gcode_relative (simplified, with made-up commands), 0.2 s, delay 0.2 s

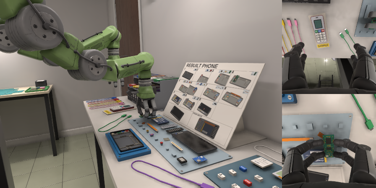R 520 80 28, 0 0 -100, 0 100 0, 21, tips 18 -19 130, 18 18 131, -18 18 131, -18 -18 131. L 432 290 172, 0 0 -100, 0 -100 0, 126, tips 18 74 147, 18 -74 147, -18 -74 147, -18 74 147. Base. Camera 207 -693 303, 34 92 -19, 93 -36 -5

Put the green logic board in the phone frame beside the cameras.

T1 G91 G1 X-33.9 Y-27.3 Z2.1 A-0.1 B-0.4 C-0.5 S17.6
